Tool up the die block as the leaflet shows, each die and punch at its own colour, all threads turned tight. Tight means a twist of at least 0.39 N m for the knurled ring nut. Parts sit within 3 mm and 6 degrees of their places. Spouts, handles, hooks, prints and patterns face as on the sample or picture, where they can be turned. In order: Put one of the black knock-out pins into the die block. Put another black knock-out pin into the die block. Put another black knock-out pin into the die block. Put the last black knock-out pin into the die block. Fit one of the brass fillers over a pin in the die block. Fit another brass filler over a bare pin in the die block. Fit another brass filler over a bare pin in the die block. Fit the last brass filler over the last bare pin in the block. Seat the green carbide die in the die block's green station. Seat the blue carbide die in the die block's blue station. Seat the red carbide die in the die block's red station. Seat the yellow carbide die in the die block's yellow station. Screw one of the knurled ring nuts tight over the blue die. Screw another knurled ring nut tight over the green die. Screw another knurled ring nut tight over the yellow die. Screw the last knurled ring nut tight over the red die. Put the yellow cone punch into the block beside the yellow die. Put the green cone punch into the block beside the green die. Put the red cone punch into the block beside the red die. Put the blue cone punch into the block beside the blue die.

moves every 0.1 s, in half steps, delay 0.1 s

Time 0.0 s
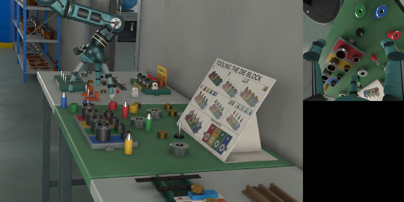C513 R452590695500600500592500540148t500416653i573542653m427542653e408508689

hold
E504490
E513466
E523438
E529422
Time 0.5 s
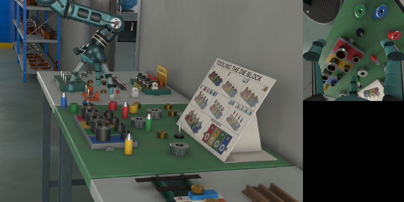C513 R452590695500600500592500540148t500416653i573542653m427542653e408508689

E526428
hold
hold
hold
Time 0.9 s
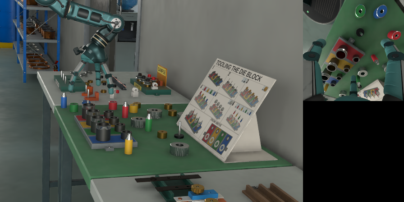C513 R452590695500600500592500540148t500416653i573542653m427542653e408508689

hold
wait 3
B500500499
B500500493
B500500483
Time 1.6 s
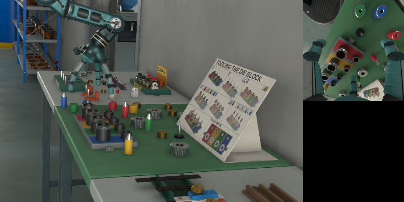C513 R452590695500600500592500540148t500416653i573542653m427542653e408508689

B500500471
R501500498 B500500461
R501500496 B500500451
B500500443
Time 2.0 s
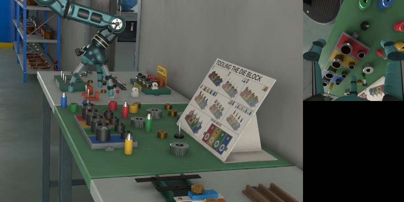C513 R454590686500600500594500533148t500416653i573542653m427542653e410508683

B500500435
R499500498 B500500429
B500500423
B500500420
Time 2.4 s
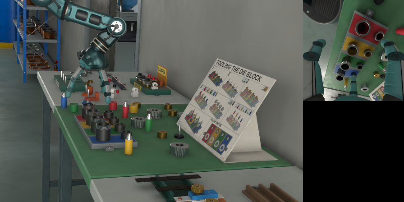C513 R455590660500600500599500515148t500416653i573542653m427542653e411508666

B500500417
B500500417
B500500417
B500500420
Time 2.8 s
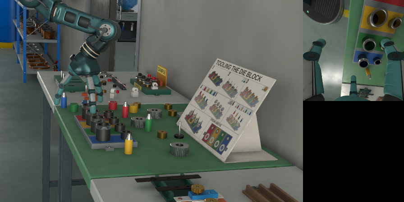C513 R450591629500600500600500491148t500416653i573542653m427542653e408508645

B500500424
B500500429
B500500435
B500500443
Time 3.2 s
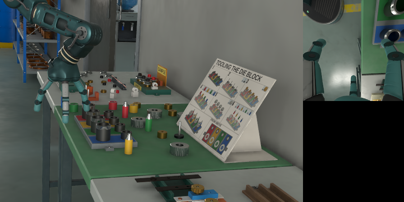C513 R438590601500600500595500469148t500416653i573542653m427542653e401508626

B500500452
R501500502 B500500462
B500500472
R502500504 B500500483
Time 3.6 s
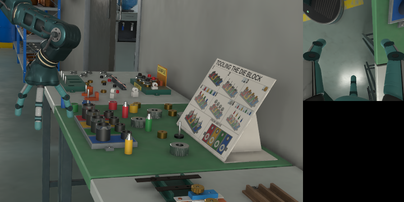C513 R427590585500600500590500456148t500416653i573542653m427542653e394508615

R504500503
B507500499
B518500501
B531500501
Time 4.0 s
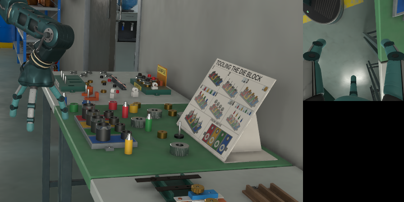C513 R425590582500600500588500453148t500416653i573542653m427542653e394508612

R507504496 B541500501
B551500500
B559500500
B564500500
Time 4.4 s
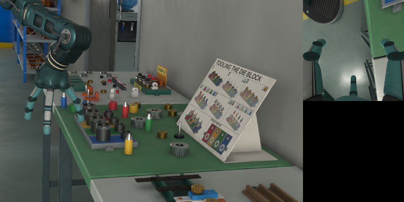C513 R439590574500600500588500453148t500416653i573542653m427542653e408508605

B567500500
B568500500
B566500501
B562500501
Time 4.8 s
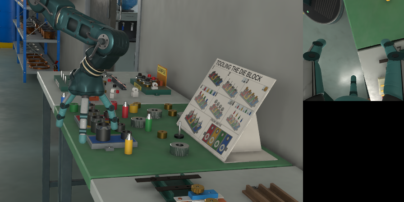C513 R464590561500600500588500453148t500416653i573542653m427542653e432508592

B556500500
B548500500
B538500500
B526500500
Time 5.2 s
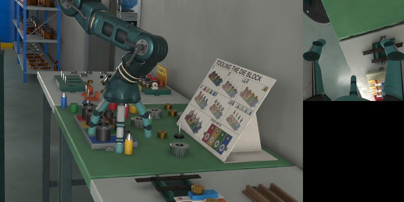C513 R486591550500600500588500453148t500416653i573542653m427542653e454508580

B514500500
B504500503
B500500511
B499500522
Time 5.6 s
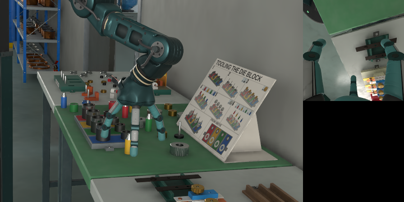C513 R493591546500600500588500453148t500416653i573542653m427542653e460508577

R501500502 B500500535
B500500546
R505502502 B500500556
B500500564
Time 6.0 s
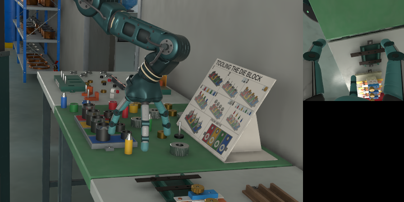C513 R499590557500600500592500461148t500416653i573542653m427542653e465508584

B500500571
R499498503 B500500575
B500500579
B500500581
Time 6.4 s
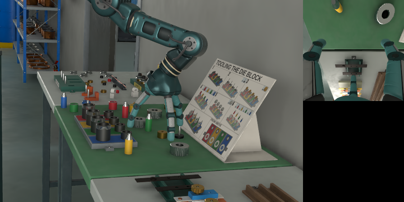C513 R512590581500600500598500481148t500416653i573542653m427542653e472508600

B500500581
B500500580
B500500576
B500500570
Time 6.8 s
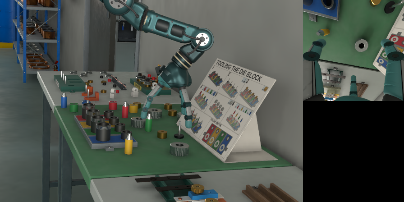C513 R521590611500600500600500504148t500416653i573542653m427542653e477508621

B500500562
B500500554
R500500498 B500500544
B500500533
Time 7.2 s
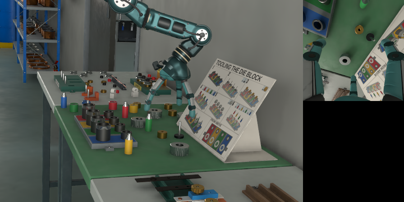C513 R522590636500600500597500523148t500416653i573542653m427542653e478508638

R499500498 B500500521
hold
R501500496
R501500496
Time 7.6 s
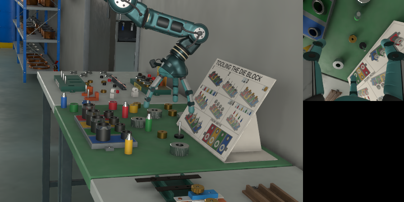C513 R521590646500600500596500529148t500416653i573542653m427542653e477509644

hold
hold
hold
R499508502500490500500t500502500i498499500m502499500
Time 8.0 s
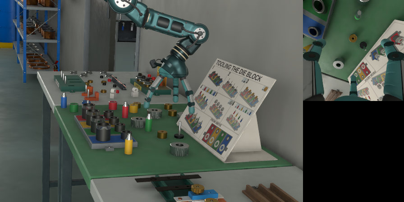C513 R521590645500600500596500529148t500416653i573542653m427542653e477509644

R499518504501480498500t500508500i493496500m507496500
R498522506501472498500t500512500i490494500m510494500
R494524506501468498500t500510500i491495500m509495500
R491518508500464500500t500508500i491495500m509495500
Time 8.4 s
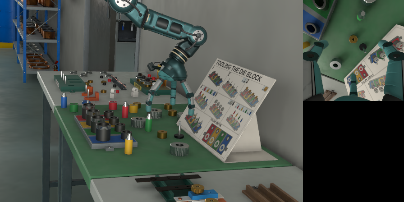C513 R521593645501600500591499541135t500424653i566538653m434538653e477508645

R489518507500462500500t500505500i491495500m509495500
R489514509500462500500t500505500i491495500m509495500
R485512508500464500500t500506500i491495500m509495500
R483508507500464500500t500507500i491495500m509495500
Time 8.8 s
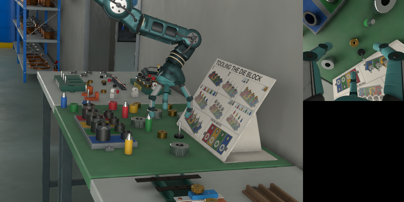C513 R519597647501600501577499563112t500433653i554531653m445531653e472514648

R481508507501464498500t500508500i490494500m510494500
R477506508501464498500t500508500i490494500m510494500
R474504509500464500500t500508500i490494500m510494500
R472502508500462500500t500508500i490494500m510494500
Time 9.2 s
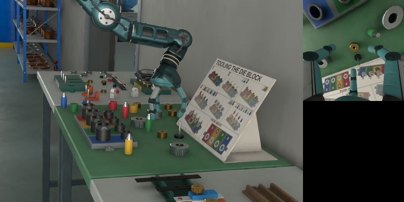C513 R515599649501600502558498581088t500443653i543525653m457525653e462524649

R470500510501462498500t500508500i489494500m511494500
R465496510501464498500t500511500i489494500m511494500
R464492510498464499500t500512500i489493500m511493500
R459488511498464499500t500513500i489493500m511493500
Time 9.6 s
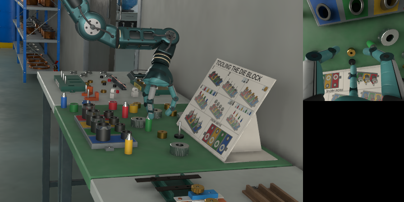C513 R509598651501600502534498594061t500454653i530518653m470518653e451532649

R457486512500464500500t500513499i490494499m510494499
R452482513500462500500t500513499i494497499m506497499
R452480513498462501500t500513500i496498500m504498500
R450478514498464501500t500503499i496498498m504498498
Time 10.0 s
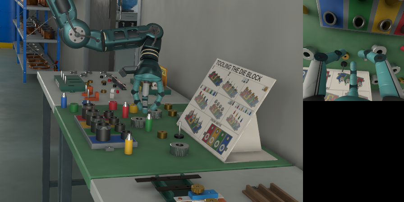C513 R500595653501600502508498600032t500471652i519511652m481511652e438539648

R450476514500464500500t500511495i482490491m518490491
R448476512500464500500t500504500i500500501m500500501
R448476512499464502500t500507498i494496497m506496497
R448474512499462502500t500496503i508505504m492505504
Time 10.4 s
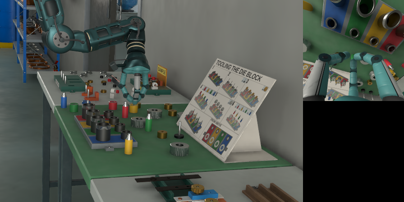C513 R489590656501600501481499598009t500482650i509505649m491505649e426543646

R450476512500464500500t500499501i502501501m498501501
R460480509500472500500t500498502i506504503m494504503
R471486506500480500500
hold
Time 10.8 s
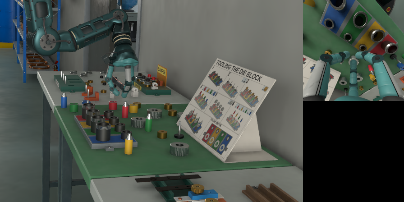C513 R479585658500600500457500590017t500480652i514508651m486508651e416545642

R496498501
R500500500499500502500
hold
hold
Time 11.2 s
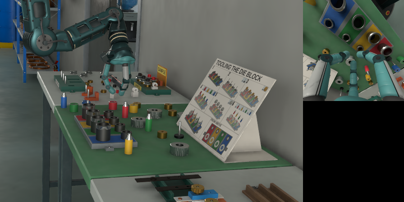C513 R477584658500600500453500588021t500480652i516509652m484509652e414545641

R492504514500492500500
R483506528500482500500
R475510541500472500500
R472510550500466500500
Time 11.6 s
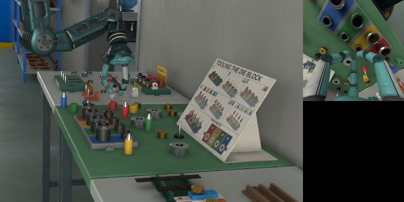C513 R475585661500600500448500585022t500480652i516509652m484509652e413545641

R469512553502462501500
R469512553502462501500
R467512553502462501500
R467512555500464500500
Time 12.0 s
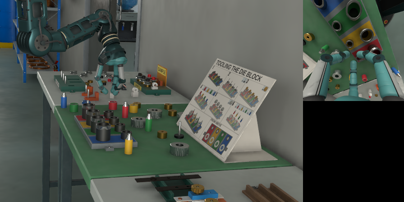C513 R469588672500600500428500569022t500480652i516509652m484509652e410545640

R467512553500464500500
R467512553502464501500
R467512553501462502500
R467512553502462501500
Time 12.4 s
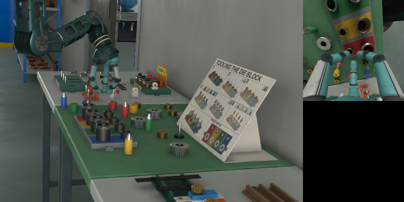C513 R462590683500600500412500547022t500480652i516509652m484509652e408545639

R467510553502464501500
R465512552502464501500
R465514552500462500500
R466516550500462500500
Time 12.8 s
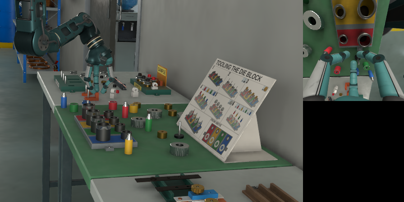C513 R455592694500600500402500522022t500480652i516509652m484509652e408545640

R467518548502464501500
R467518546502466501500
R474516536502472501500
R482512524502480501500
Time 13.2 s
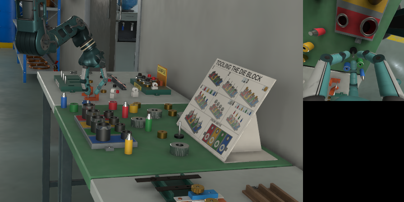C513 R448596704500600499400500495022t500480652i516509652m484509652e408545642

R490508512500490500500
R497502503500496500500
R500500500
hold
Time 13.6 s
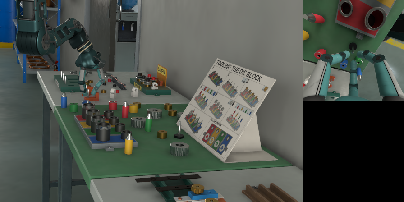C513 R445598708500600500401500486022t500480652i516509652m484509652e408545643

R500504500
R499524502
R501542504
R501544502
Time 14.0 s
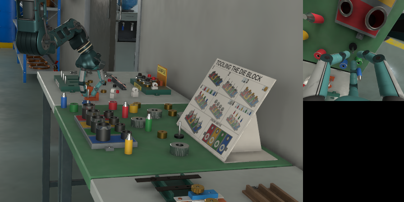C513 R445600708500600500401500486022t500480652i516509652m484509652e408545643

R500532500
R500516500
R500506500
R500500500
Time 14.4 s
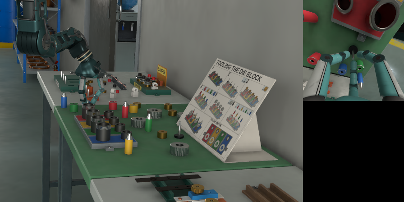C513 R445607708500600500401500486022t500480652i516509652m484509652e409545643

hold
Rt500503500i498499500m502499500
Rt500505500i496498500m504498500
Rt500505500i496497500m504497500
Rt500505500i496497500m504497500
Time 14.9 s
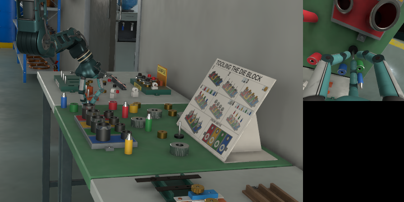C513 R445607708500600500401500486018t500483652i515509653m485509653e409545643

Rt500505500i495497500m505497500
Rt500505500i495497500m505497500
Rt500505500i495497500m505497500
Rt500501499i498499499m502499499
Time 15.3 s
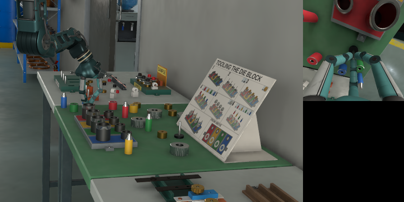C513 R445607708500600500401500486006t500489653i510506653m490506653e409545643

Rt500506496i492495494m509495494
Rt500512493i485491489m515491489
Rt500515492i481489487m519489487
hold
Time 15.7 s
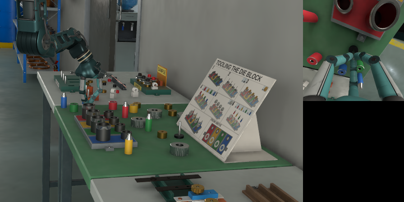C513 R445607708500600500401500486002t500490652i508505652m492505652e409545643

hold
R501478498500502500500
R502454494500506500500
R506436479500516500500
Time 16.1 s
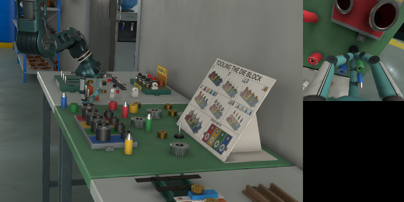C513 R446605708500600500401500486002t500491652i508505652m492505652e409545643

R510430459501528498500
R513428443501536498500
R516432434500538500500
R519446422500538500500
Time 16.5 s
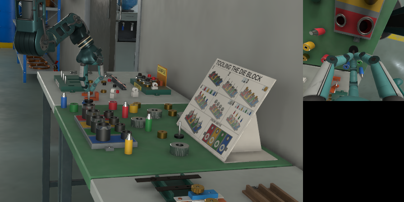C513 R447591701501600501400501504002t500491652i508505652m492505652e408545640

R521462417498540499500
R518476412498540499500
R519486410498538499500
R517496409496538499500
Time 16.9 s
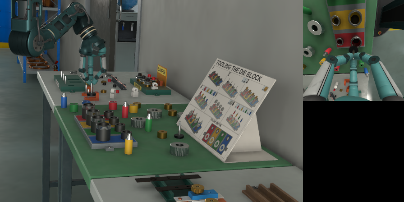C513 R451582684501600501405501532002t500491652i508505652m492505652e405545633

R516504413496538499500
R511514428498532499500
R507522448498522499500
R504526472498512499500
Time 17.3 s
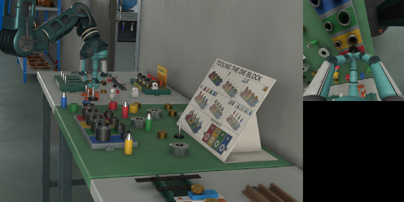C513 R455583666501600500417501555002t500491652i508505652m492505652e399544627

R503524489
R501516498
hold
hold
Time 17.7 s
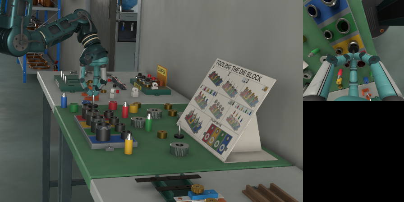C513 R455588662501600499420502560002t500491652i508505652m492505652e396544626

hold
R500502500
R502506501
R502510501
R500510500
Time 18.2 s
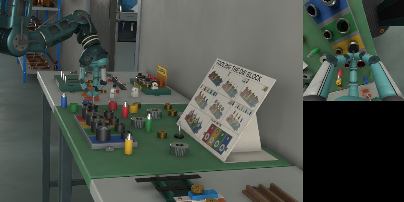C513 R455589662501600499420502560002t500491652i508505652m492505652e396544626

R500512500
R500512500
R500512500
R498510499
